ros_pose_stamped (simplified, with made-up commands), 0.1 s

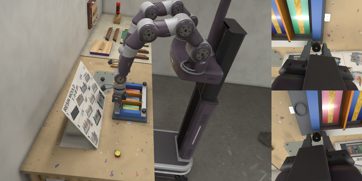R 438 -7 82, 0 -1 -100, -10 99 -1, 37. L 436 259 81, 0 1 -100, 17 99 1, 37. Base. Camera 376 1143 922, -3 -78 -62, -99 -5 11
right_pose: {position: {x: 0.4383, y: -0.0066, z: 0.0824}, orientation: {x: 0.050, y: -0.999, z: 0.003, w: 0.000}}
right_gripper: {position: 0.0374}
left_pose: {position: {x: 0.4362, y: 0.2590, z: 0.0807}, orientation: {x: -0.086, y: -0.996, z: -0.003, w: 0.001}}
left_gripper: {position: 0.0373}
base: {forward: 0.0000, left: 0.0000, turn_left: 0.000}

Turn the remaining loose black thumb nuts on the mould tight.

right_pose: {position: {x: 0.4375, y: -0.0070, z: 0.0826}, orientation: {x: 0.054, y: -0.999, z: 0.003, w: 0.000}}
right_gripper: {position: 0.0214}
left_pose: {position: {x: 0.4370, y: 0.2587, z: 0.0807}, orientation: {x: -0.085, y: -0.996, z: -0.001, w: 0.002}}
left_gripper: {position: 0.0224}
